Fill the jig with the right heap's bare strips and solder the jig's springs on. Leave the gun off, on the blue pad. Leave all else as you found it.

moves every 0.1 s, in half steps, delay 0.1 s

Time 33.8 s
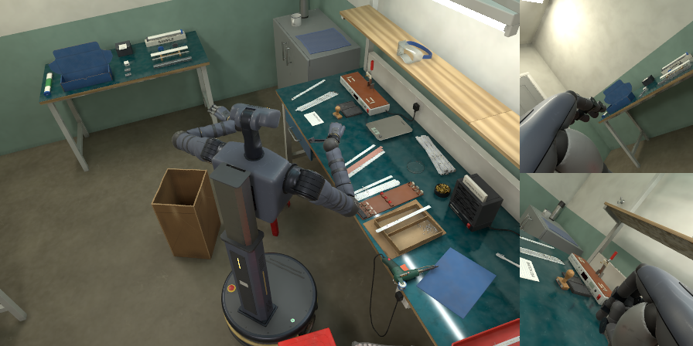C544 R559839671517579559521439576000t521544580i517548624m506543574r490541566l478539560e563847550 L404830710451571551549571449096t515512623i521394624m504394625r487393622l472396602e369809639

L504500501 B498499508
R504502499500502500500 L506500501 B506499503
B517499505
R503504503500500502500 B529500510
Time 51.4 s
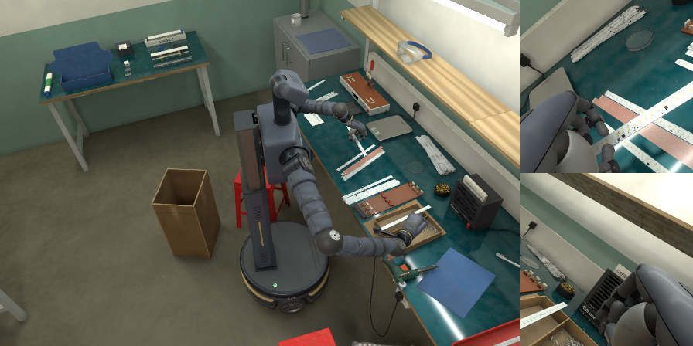C544 R630848525547571553546429553000t521544580i517548624m506543574r490541566l478539560e531795467 L591853665495599489401493485004t518467606i519441608m506455562r490458556l478458551e513827723

L527512426501536496500
L527512426501536496500
L527512426501538496500
L524512428501538496500
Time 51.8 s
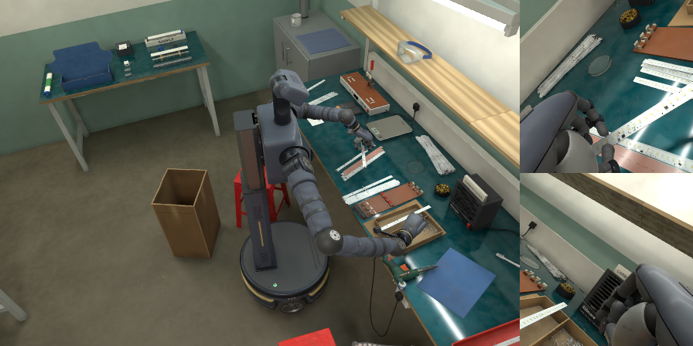C544 R630848526547571553546429553000t521544580i517548624m506543574r490541566l478539560e531795467 L597856649494599492401495514004t518467606i519441608m506455562r490458556l478458551e524832715

L524512428501536496500
L527512426501536496500
L527512426501538496500
L527512426501538496500
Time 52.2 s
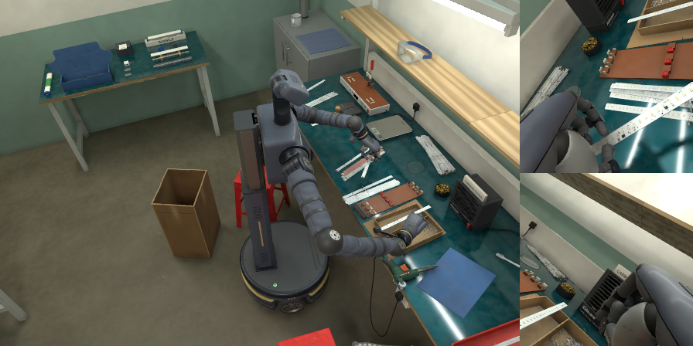C544 R630848526547571553546429553000t521544580i517548624m506543574r490541566l478539560e531795467 L603859633494600494409497541004t518467606i519441608m506455562r490458556l478458551e533835706

L525512426501536496500
L524514428501536496500
L524514428501538496500
L527512426499538496500
